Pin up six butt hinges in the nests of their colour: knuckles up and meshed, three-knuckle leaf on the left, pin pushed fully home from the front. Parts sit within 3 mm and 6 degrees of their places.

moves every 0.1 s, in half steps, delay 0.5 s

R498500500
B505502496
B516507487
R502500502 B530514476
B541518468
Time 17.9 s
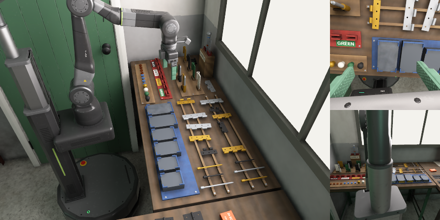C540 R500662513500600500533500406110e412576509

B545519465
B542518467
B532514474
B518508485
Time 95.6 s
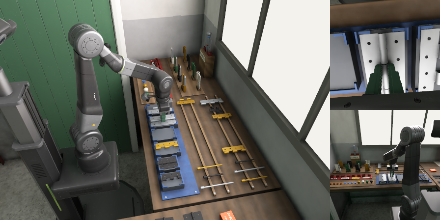C540 R492713483499600501480499598011e427594457

hold
hold
R500500500500500500510
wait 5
R500496498
R500484498
R507472509500500498500
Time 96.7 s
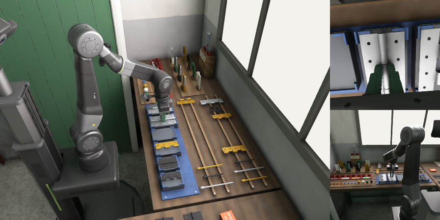C540 R492713483500600501480499598019e427594457

R521470532501500494500
R540476558501502490500
R559488582503504486500
R568496596502504484500
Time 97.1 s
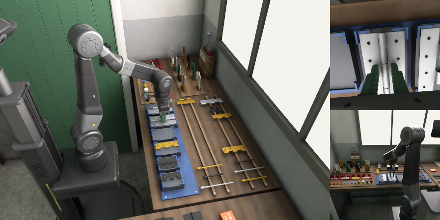C540 R492712483499600501480499598021e427594457

R573498601502502482500
R573498601504502481500
R571500599504504481500
R568498594504504481500
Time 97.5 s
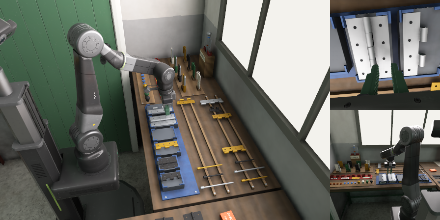C540 R497707490504600502481499598021e427594458

R559498582503502486500
R545500564503502488500
R528504539
R514506519502500496500
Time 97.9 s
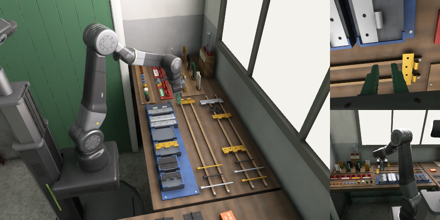C540 R515706515518598503483500599021e436599470

R505502506
hold
hold
hold
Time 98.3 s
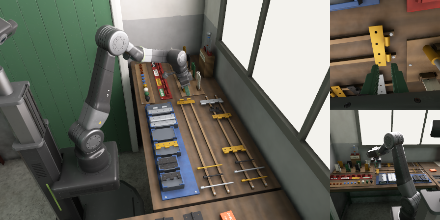C540 R526707531527596504485500599021e444605482

hold
R500510496
R500524496
R500536496
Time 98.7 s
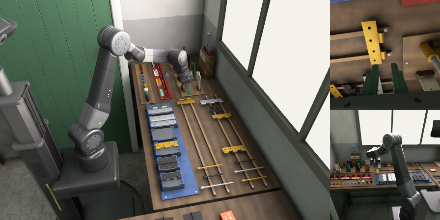C540 R528707533529596504485500599021e445607484

R500542496
R500534496
R498520498
R498508498
hold
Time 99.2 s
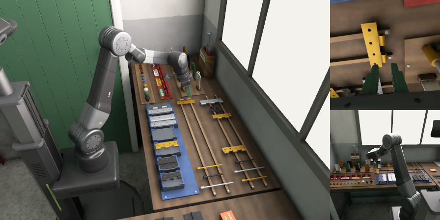C540 R528711533529596504485500599021e446608484

hold
R498500498500500498479
hold
hold
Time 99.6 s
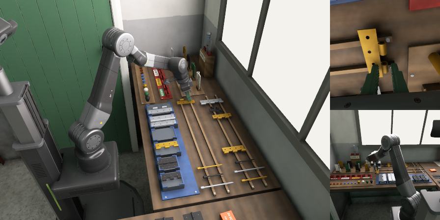C540 R528718533529596504485500599021e449610487

hold
R500500498
hold
R500492498
R500476498
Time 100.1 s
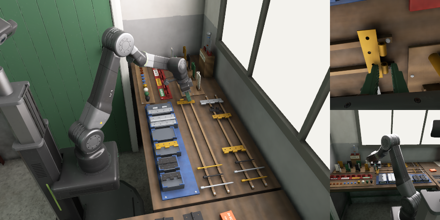C540 R528718533530595504485500599021e449610487

R495456486
R484444463
R471452431
R460474400500498500500
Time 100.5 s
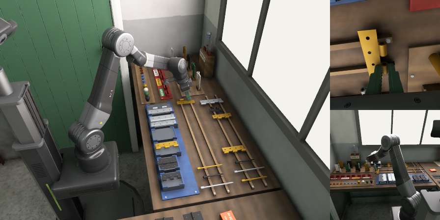C540 R528718533530595504485500599010e449610487

R452492382
R449500377500498502500
R449500377500498502500
R449498377500498500500
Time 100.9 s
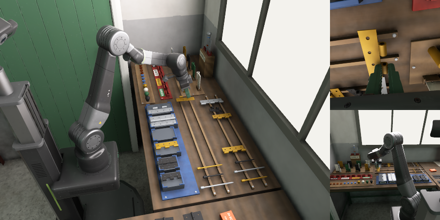C540 R526709528530595504485500599010e445606482

R449498377498498500500
R449500379498498500500
R454500386498498500500
R460500400498498500500
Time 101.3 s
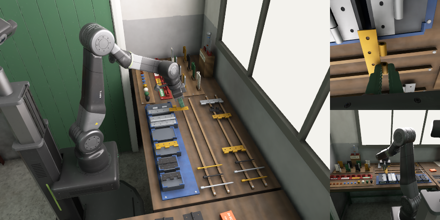C540 R516707502529595506484499599010e434598466

R470504425498498500500
R481510456
R492510479
hold
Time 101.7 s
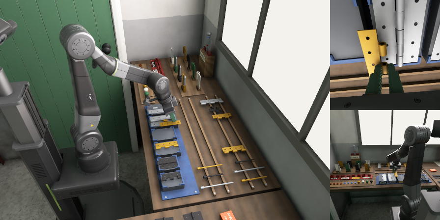C540 R506707478529595506482499598010e421593452

hold
hold
hold
R500500500
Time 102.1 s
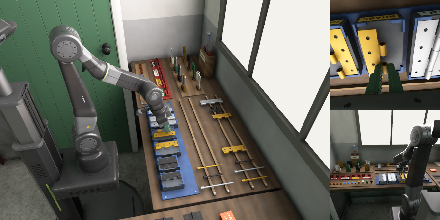C540 R499708461530595506481500598010e413592446

R502500500
hold
R500500502
hold
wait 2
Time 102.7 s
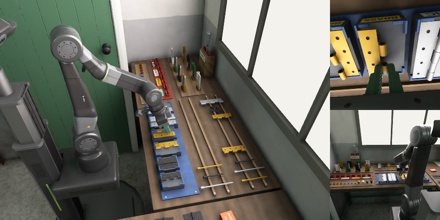C540 R499709460529595506481500598010e414592446

R498504498500500504500
R496508498499498508500
R496510500499498506500
R498508500498500504500
R502506500
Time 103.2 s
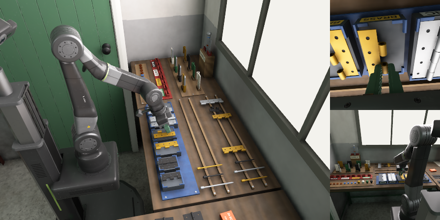C540 R499709461529595506481500598010e414592446

R506502501
R504500502500500498500
R502500502502500496500
R502502500501500494500
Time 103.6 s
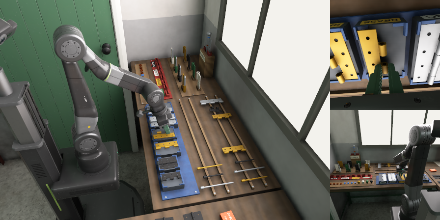C540 R499711461526596506480500598010e416592447

R500502500501500494500
R500502500
hold
hold
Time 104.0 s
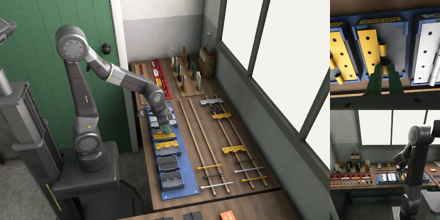C540 R499712461525597505480500598010e418592448

R500502500500500500510
hold
hold
hold
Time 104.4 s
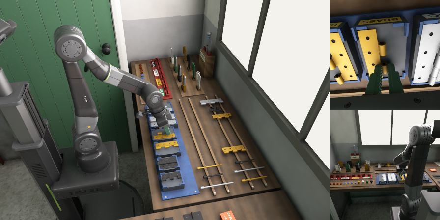C540 R499712461529596506480500598010e417592447

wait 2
R500498500
R500486500
R506474503
R532472515
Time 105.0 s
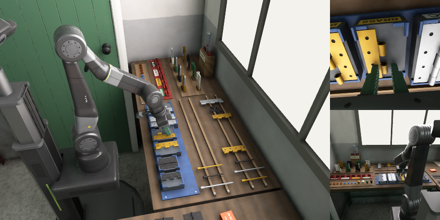C540 R499712461529596506480500598020e417592447

R559478528
R587488541
R604496550
R608500553
R608500553
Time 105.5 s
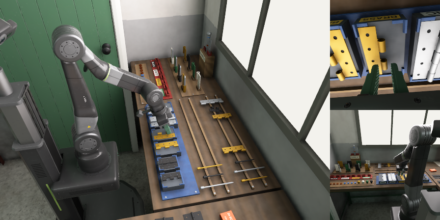C540 R500709461529596506480500598020e415592447

R610500551
R610500551502500498500
R608498551
R602498550
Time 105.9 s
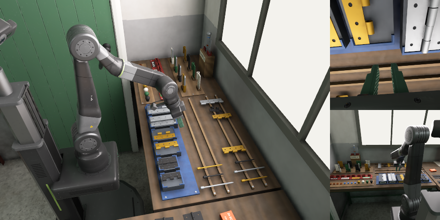C540 R518706470528596506480500598020e429594453

R589498543
R572498533
R546502521
R523506512
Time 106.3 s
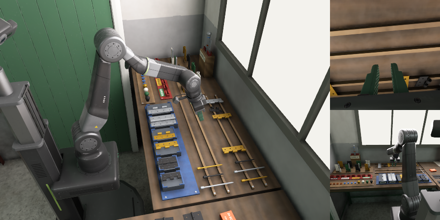C540 R542707481528596506480500598020e449602462

R508504503
hold
hold
hold
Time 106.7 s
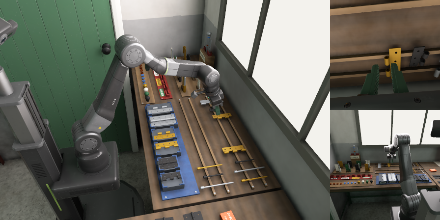C540 R562707491528596506480500598020e464611469

hold
hold
R496496498
hold
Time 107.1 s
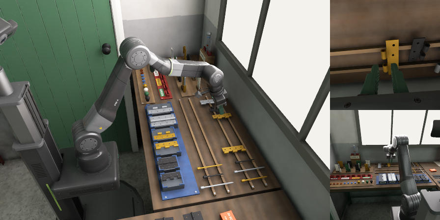C540 R566708493529596506480500598020e467613470

R498498498
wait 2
R498510498
R498524498
R500536498
R500542498
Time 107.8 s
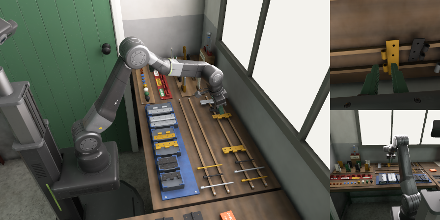C540 R566708493529596506480500598020e466613470

R500534500
R498520500
R498508498
R498502498
hold
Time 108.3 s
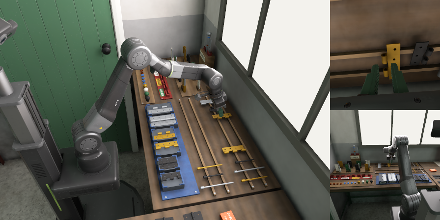C540 R566711492529596506480500598020e468614471

hold
R498500498498502500479
hold
R498500500500500500500
